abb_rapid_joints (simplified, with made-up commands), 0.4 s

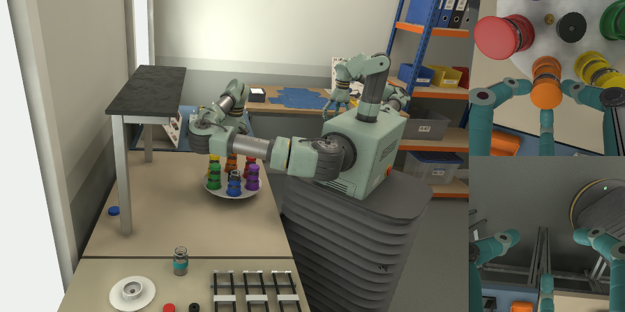R joints 100 86 -70 126 -133 150 48, 294 -428 1007, 0 0 -100, -40 92 0, 73, tips 0 -44 146, 39 22 146, -38 22 146. L joints 90 30 -74 107 -134 133 127, 462 116 952, 0 0 -100, -14 99 0, 38, tips 0 27 146, 24 -15 146, -22 -13 146. Torso joints 281. Base. Camera -309 1082 1539, 55 -71 -44, -76 -64 7
T_ROB_R: MoveAbsJ [100.1,86.4,-70.0,125.7,-132.5,149.9,48.4], v10, fine, tool0;
T_ROB_R: g_MoveTo 72.7;
T_ROB_R: Set_thumb [0.0,-44.3,145.9];
T_ROB_R: Set_index [38.6,21.9,146.4];
T_ROB_R: Set_middle [-38.3,22.5,146.0];
T_ROB_L: MoveAbsJ [90.3,29.7,-74.2,106.6,-134.0,132.7,126.8], v10, fine, tool0;
T_ROB_L: g_MoveTo 38.2;
T_ROB_L: Set_thumb [0.0,27.4,145.8];
T_ROB_L: Set_index [24.3,-14.7,145.8];
T_ROB_L: Set_middle [-22.0,-12.9,146.3];
Set_torso [280.6];
Set_base [0.0,0.0,0.0];

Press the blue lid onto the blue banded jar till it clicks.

T_ROB_R: MoveAbsJ [100.2,86.4,-69.9,125.8,-132.5,150.0,48.4], v10, fine, tool0;
T_ROB_R: g_MoveTo 73.1;
T_ROB_R: Set_thumb [0.0,-45.0,146.0];
T_ROB_R: Set_index [39.7,22.6,146.4];
T_ROB_R: Set_middle [-38.2,22.1,146.0];
T_ROB_L: MoveAbsJ [94.2,36.6,-73.2,112.3,-132.1,135.9,126.8], v150, fine, tool0;
T_ROB_L: g_MoveTo 63.7;
T_ROB_L: Set_thumb [0.0,39.4,146.6];
T_ROB_L: Set_index [33.8,-19.6,146.8];
T_ROB_L: Set_middle [-35.0,-19.9,146.3];
Set_base [0.1,0.0,0.0];
